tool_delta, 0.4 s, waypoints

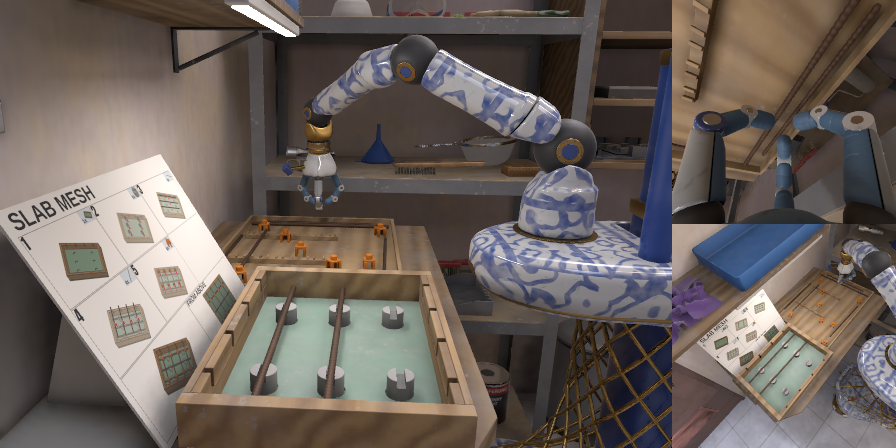R -38 323 1370, 2 99 13, 5 -14 99, 23, tips 0 -20 133, 17 10 132, -17 10 133. Base. Camera 390, 0 26 97, 100 -1 0

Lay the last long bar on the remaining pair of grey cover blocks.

R503514525500501500501t500499500i500500500m499500501 B500500500
